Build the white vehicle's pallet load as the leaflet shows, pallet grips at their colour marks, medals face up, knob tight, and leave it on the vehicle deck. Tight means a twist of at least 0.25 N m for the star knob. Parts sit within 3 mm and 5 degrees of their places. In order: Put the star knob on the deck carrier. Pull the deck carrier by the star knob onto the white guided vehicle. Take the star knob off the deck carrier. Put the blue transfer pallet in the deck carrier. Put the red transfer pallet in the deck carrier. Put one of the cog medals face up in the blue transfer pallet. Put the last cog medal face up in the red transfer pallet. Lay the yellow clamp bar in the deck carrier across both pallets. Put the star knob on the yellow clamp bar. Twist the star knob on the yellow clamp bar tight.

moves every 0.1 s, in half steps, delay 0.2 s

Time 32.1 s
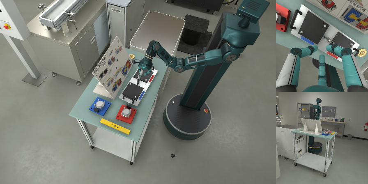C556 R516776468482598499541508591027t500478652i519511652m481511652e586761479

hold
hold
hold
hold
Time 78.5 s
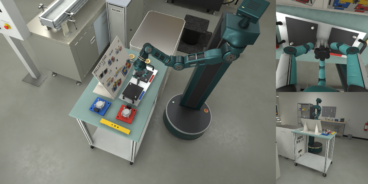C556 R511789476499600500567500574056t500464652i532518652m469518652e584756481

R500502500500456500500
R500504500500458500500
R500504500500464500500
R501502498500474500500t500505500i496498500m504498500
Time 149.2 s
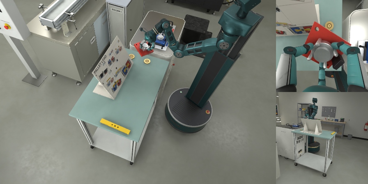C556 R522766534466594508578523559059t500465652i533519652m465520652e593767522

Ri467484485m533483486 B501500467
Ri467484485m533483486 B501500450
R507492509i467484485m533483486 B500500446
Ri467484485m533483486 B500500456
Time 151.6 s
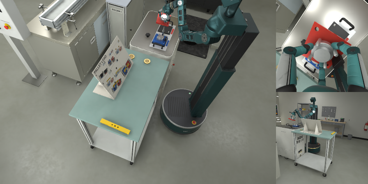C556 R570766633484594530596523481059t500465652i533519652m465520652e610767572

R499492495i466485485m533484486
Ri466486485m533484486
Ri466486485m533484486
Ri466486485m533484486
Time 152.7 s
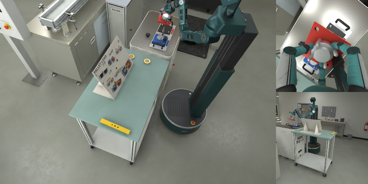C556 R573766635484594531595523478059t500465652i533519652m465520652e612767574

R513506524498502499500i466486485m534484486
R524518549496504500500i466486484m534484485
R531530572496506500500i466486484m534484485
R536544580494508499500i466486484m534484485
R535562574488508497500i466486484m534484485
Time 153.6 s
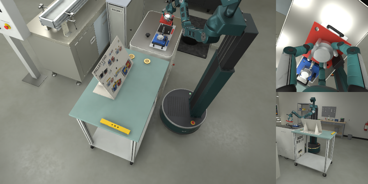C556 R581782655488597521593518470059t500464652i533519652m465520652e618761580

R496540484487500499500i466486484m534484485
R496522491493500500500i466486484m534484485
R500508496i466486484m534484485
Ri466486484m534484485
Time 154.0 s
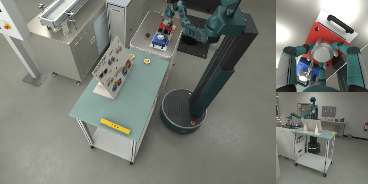C556 R581796653489599506593512466059t500464652i533519652m465520652e618759581

Ri466486484m534484485
Ri466486484m534484485
Ri466486484m534484485
Ri466486484m534484485
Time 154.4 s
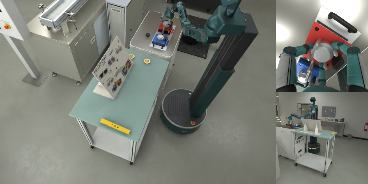C556 R581798652489599504593512465059t500464652i533519652m465520652e618760581

Ri466486484m534484485
Ri466486484m534484485
Ri466486484m534484485
Ri466486484m534484485
Ri466486484m534484485
R502490497i466486484m534484485
R502488497i466486484m534484485
Ri466486484m534484485
Ri466486484m534484485
Ri466486484m534484485
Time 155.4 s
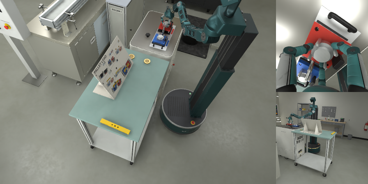C556 R581798652489599504593512465059t500464652i533519652m465520652e618760581

Ri466487484m534484485
R501496498i466487484m534484485
R503500499500502500500i466487484m534484485
R504502498i466487484m534484485
R504502498i466487484m534484485
R501502498t500522492i466487484m534484485
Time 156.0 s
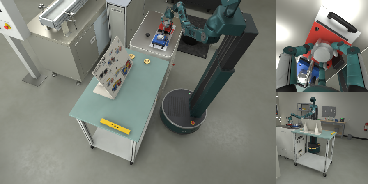C556 R581799652489599504593512465059t500464652i533519652m465520652e618760581

R501504498i466487484m534484485
R499504497i466487484m534484485
R500504496i466487484m534484485
R502502497i466487484m534484485
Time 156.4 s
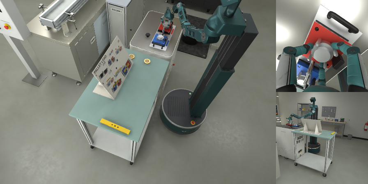C556 R581801652489599504593512464059t500464652i533519652m465520652e618761580

R501502498i466487484m534484485
R501502498i465487484m534484485
R501502498i465487484m535484485
R501504498i465487484m535484484
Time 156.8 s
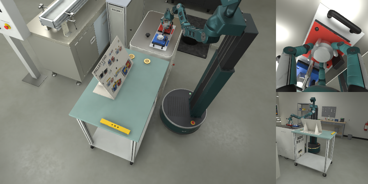C556 R581803652489599504593512465059t500464652i533519652m465520652e618761580

R501502498i465487484m535484484
R502500497i465487484m534484485
Ri465487484m535484485
Ri465487484m534484485
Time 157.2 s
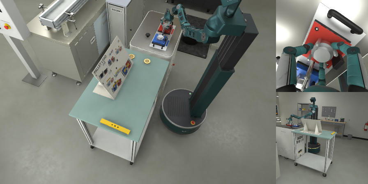C556 R581804652488599505593513465059t500464652i533519652m466520652e618761580

Ri465487484m535484485
R501506498t500518494i472488489m528487489
R501502498t500507498i488496497m511495497
R501498498t500499500i500500501m500500501
R501496498t500499500i501501500m499501500
Rt500499500i501501500m499501500
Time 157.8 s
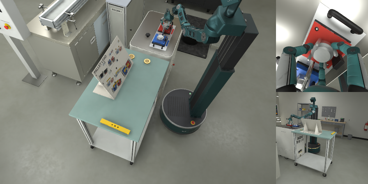C556 R581804652488599505593513465060t500464652i533519652m465520652e618761580

Rt500498500i501501500m499501500
Rt500494500i504502500m496502500
Rt500489500i508504500m492505500
Rt500491500m493504500
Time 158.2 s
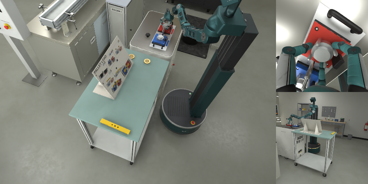C556 R581804652489599504593512464065t500462652i535520653m463521652e618761580

R500502500t500495500i504502500m497502500
R499502502m501500500
hold
R500502500
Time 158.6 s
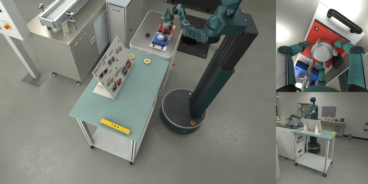C556 R581804652489599504593512464082t500451652i542524653m457525652e618761580

hold
hold
R498480499
R498456499
R496436500502500501500
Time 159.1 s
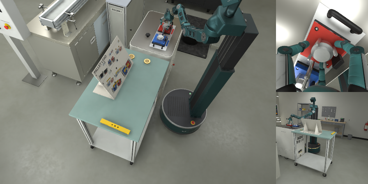C556 R581804652489599505593512465081t500451652i542524653m458524652e618761580

R490430494502498501500
R473422484506494501500
R454418472511490502500
R436428455515486502500
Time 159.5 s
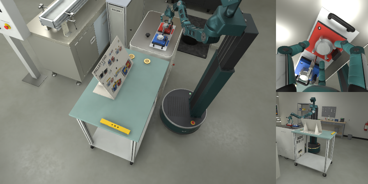C556 R581795652488599505593513465081t500451652i542524653m458524652e617759581

R428444441518486501500
R425466427517486503500
R424484420514486504500
R425502416511486504500
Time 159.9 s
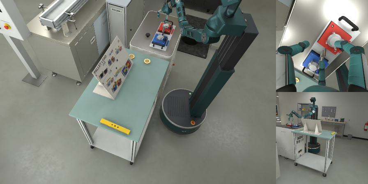C556 R569779644486598514595517475081t500451652i542524653m458524652e611761578

R427512415510486503500
R430520414507486504500
R432524415504488505500
R433528413502488504500
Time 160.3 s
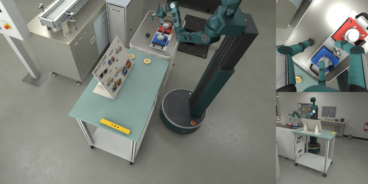C556 R555777630483596522596521484081t500451652i542524653m458524652e603770568

R433530413501488503500
R434532416498488499500
R435532414497488498500
R435534414495488497500
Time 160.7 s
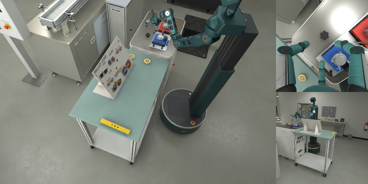C556 R539783610478595523597524495081t500451652i542524653m458524653e598777557

R435534414493488496500
R436536416492488493500
R436536416492488493500
R435536417492488490500
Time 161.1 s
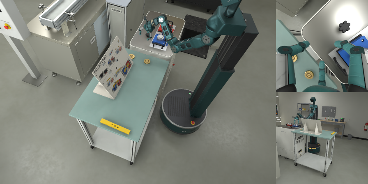C556 R525790593479596518598521502081t500451652i542524653m458524652e592780548

R434536416491488488500
R435534414489488487500
R435536414489490484500
R439534419490490482500
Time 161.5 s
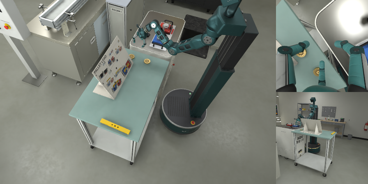C556 R512798576484598511598515509081t500451652i542524653m458524652e585779541

R443532424491492483500
R456524441493494489500
R469516458493496491500
R484508479
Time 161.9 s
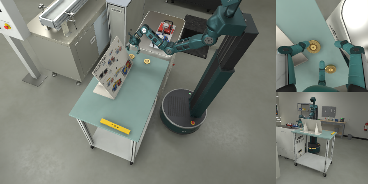C556 R499805559496600503599503515081t500451652i542524653m458524653e575772535

R495502492
hold
hold
hold
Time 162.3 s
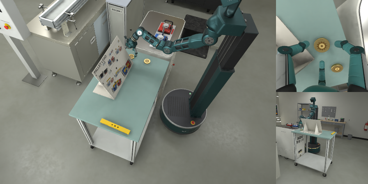C556 R495807553501600500599499517081t500451652i542524653m458524653e571769534

R495512497500498500500t500501500i499499500m501499500
R490526497t500504500i494497499m506497499
R491534495t500501500i499500500m501500500
R495534497
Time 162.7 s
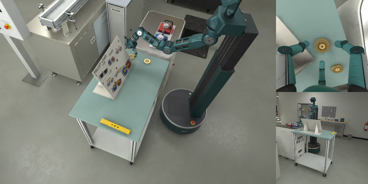C556 R494809553500600500598500518080t500452652i542524653m458524653e571769534

R498532499
R500528500
R502516501
hold
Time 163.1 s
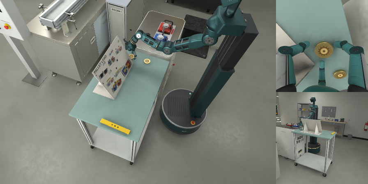C556 R493815553500600500598500518078t500453652i541524653m459524652e571769533

hold
Rt500503500i498499500m502499500
Rt500508500i493496500m507496500
Rt500512500i490494500m510494500
Rt500512500i490494500m510494500
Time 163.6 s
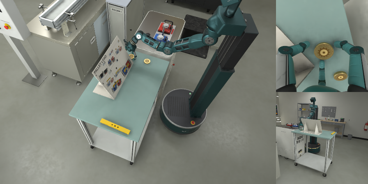C556 R494817553500600500598500518077t500454652i541523653m459523652e572770533

Rt500502499i496498499m503498499
Rt500505498i490494497m510494497
R498504499t500511496i481489493m519489493
Rt500517494i476486490m525486490
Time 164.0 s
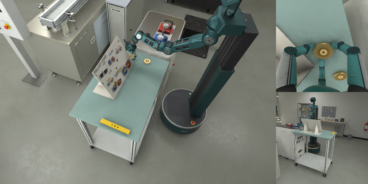C556 R494817553500600500598500518060t500464652i534520653m466520653e572770533

hold
Rt500513496i477487491
Rt500512496
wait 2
R500478500
R502454501501500503500
R513438513504502509500
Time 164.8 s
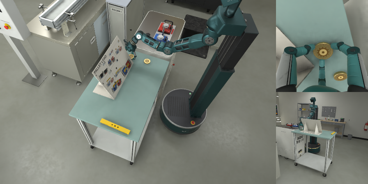C556 R494817553500600500598500518054t500469650i532518651m468519651e572770533

R535440528506506513500
R560450547508512521500
R578458560510516527500
R588466567510518527500
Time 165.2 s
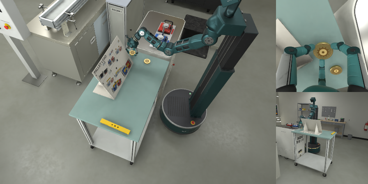C556 R498806556493600503599506515054t500469650i532518651m468519651e575773533

R587464568510518522500
R587464568508520514500
R587464568506520510500
R586466570502520504500
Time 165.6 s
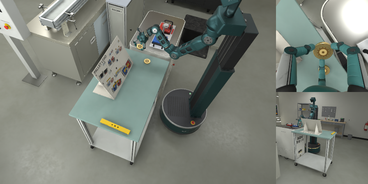C556 R515798570476596512597523504054t500469650i532518651m468519651e590784535

R585468572500520500500i476488491m524488491
R585468572497522493500i476488491m524488491
R585470572493522489500i476488491m524488491
R584474573489520484500i476488491m524488491
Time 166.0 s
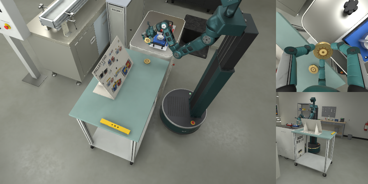C556 R531792582475595517596526492054t500469650i532518651m468519652e598787540

R586480574485520482500i476488491m524488491
R584492571483520478500i476488491m524488491
R578504565480520479500i476488491m524488491
R561516550482516483500i476488491m524488491
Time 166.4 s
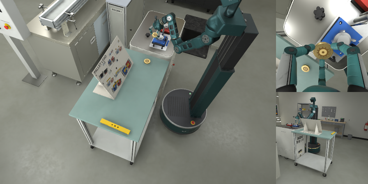C556 R551787598488599511596514475054t500469650i532518651m468519652e601783551

R542522534488510488500i476488491m524488491
R521520515i476488491m524488491
R507514504i476488491m524488491
Ri476488491m524488491
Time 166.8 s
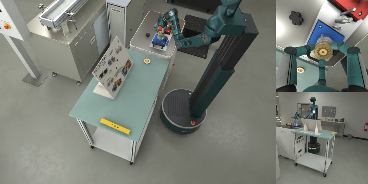C556 R563791607499600500594501465054t500469650i532518651m468519652e604779559

Ri476488491m524488491
Ri476488491m524488491
Ri476488491m524489491
Ri476489491m524489491
Ri476489491m525489491
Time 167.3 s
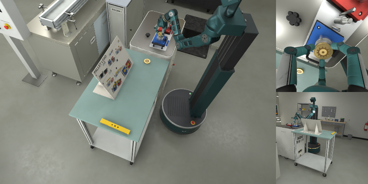C556 R563793607499600500594501465054t500469650i532518651m468519652e605779558

Ri476489491m525489491
Ri476489491m525489491
R500500500500502500500i476489491m525489491
R503502499498502499500i476489491m525489491
R505504499498502499500i476489491m525489491
R505506499498502499500i476489491m525489491
R503508499i476489491m525489491
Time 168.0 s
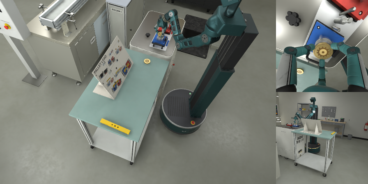C556 R563793607500600500593500464054t500469650i532518651m468519652e605779558

R500510500i476489491m525489491
R500510500i476489491m525489491
R500510500i476489491m525489491
R500510500i476489491m525489491
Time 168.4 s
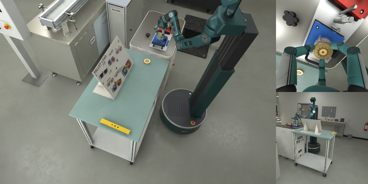C556 R564795607500600499593500463054t500469650i532518651m468519652e605780558

R501510498i476489491m525489491
R501508498i475489491m525490491
R501504498i475489491m525490491
Ri475489491m525490491
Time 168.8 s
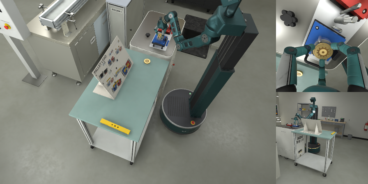C556 R564797607500600500593500463054t500469650i532518651m468519652e606781557

R500504500i475489491m525490491
Ri475489491m525490491
Rt500509497i481492494m519492494
Rt500503499i493497498m507497498
R500500500t500499500i501500500m499500500
Rt500499500
Rt500498500i501501500m499501500
Rt500498500i502501500m499501500
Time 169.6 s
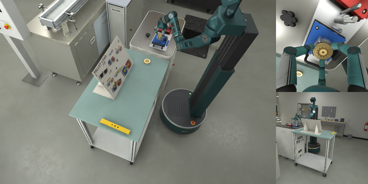C556 R564797607500600500593500463057t500467651i533519652m466519652e606781557

R501500498t500492500i505503500m495503500
Rt500492501
Rt500493502i503502501m497502501
R500496500t500496502
R500476500
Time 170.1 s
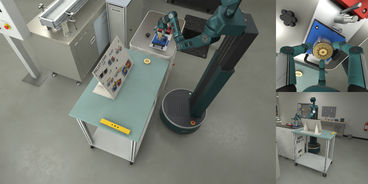C556 R564798607500600499593500463069t500459651i538522652m462522652e606781557

R499456497502500501500t500496500i502501500m498501500
R491450480507496504500t500495500i503502500m497502500
R481458458513490510500
R469476430517484515500
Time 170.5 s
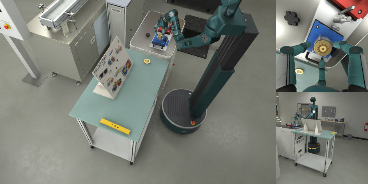C556 R564792607499600500593501463074t500455653i539523652m461523653e605780558

R461492409520480517500
R456506397520478517500
R453516395516476516500
R454524398509474512500
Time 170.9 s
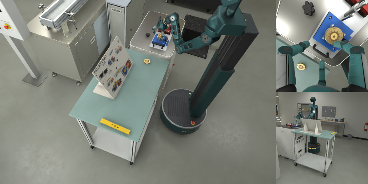C556 R557787592489598513596514475079t500452653i541524652m459524653e604784551

R454532401503474507500
R455536403497476501500
R455540403494478494500
R455542403491478488500
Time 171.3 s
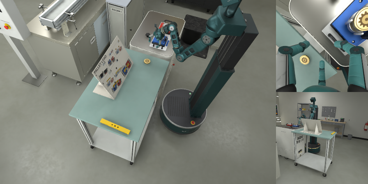C556 R547793572479596516597522494079t500452653i541524652m459524653e606792535

R454544405490476482500
R455544411487478478500
R459540420487480476500
R469530439489486479500
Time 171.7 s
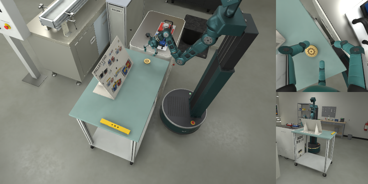C556 R538800554485598509599514507079t500452653i541524652m459524653e604794527

R478518459493490484500
R490508478
hold
hold
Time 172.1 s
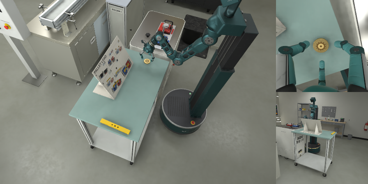C556 R532807540500600501598499517079t500452653i541524652m459524653e597791524

hold
hold
R494514499t500501500
R489528498
